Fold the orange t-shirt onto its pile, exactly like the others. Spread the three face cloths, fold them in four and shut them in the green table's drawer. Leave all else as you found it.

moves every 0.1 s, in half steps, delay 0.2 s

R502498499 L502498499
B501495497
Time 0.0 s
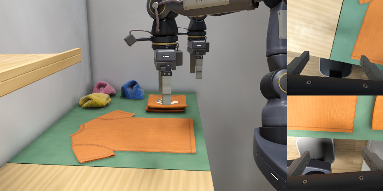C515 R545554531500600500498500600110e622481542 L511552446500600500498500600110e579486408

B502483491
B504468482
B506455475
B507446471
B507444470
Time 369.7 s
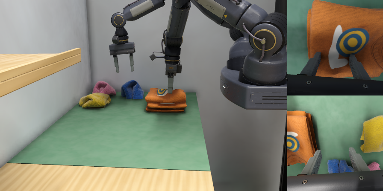C515 R475561602509600499401509512059e541469608 L527583589495600501512500599061e537470532

L501506497
L502506499501500502503
L502506499
L502508499500500500500
L501508497
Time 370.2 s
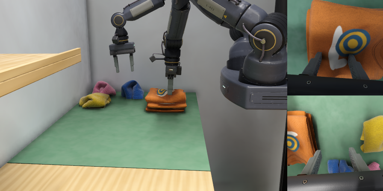C515 R475561602509600499401509512059e541469608 L527585589494600501512500599057e537471533

L501506497
L502504499
L502506499
L502506499
L501506497
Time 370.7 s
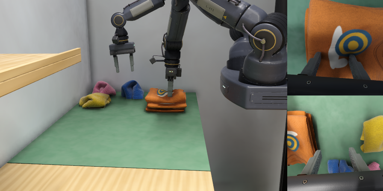C515 R475561602509600499401509512059e541469608 L527587589495600501512500599060e537472534

L501506497
L501506497
L500506500
L500506500
L502504499
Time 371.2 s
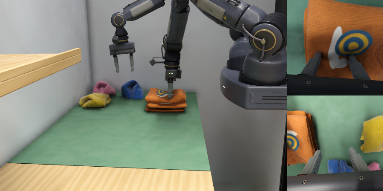C515 R475561602509600499401509512059e541469608 L526589589495600501512500599060e536473535

L502504499
hold
L502504499
hold
L501504497
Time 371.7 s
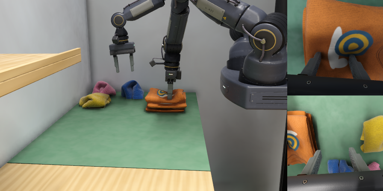C515 R475561602509600499401509512059e541469608 L526590589495600501512500599060e536474535

hold
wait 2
L502484499
L504464498
L504450498
L507446497498500501496
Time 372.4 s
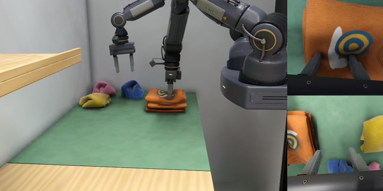C515 R475561602509600499401509512059e541469608 L526589589495600501512500599060e536473535

L515448490
L523452482500500500491
L527460476
L527470476
L519482484
